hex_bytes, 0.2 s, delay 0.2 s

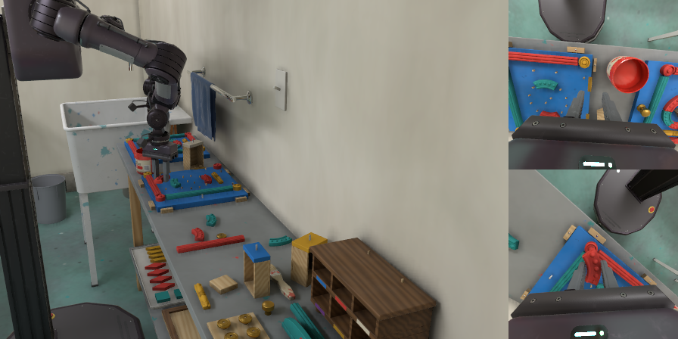R -311 624 1632, -1 100 0, -91 0 41, 28. L -364 577 1881, 0 100 -1, -36 1 93, 33. Base. Camera 719, 0 34 94, 100 0 0

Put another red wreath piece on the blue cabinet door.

76677780D80480E514FFA7FC7FC801800800800B32800800800
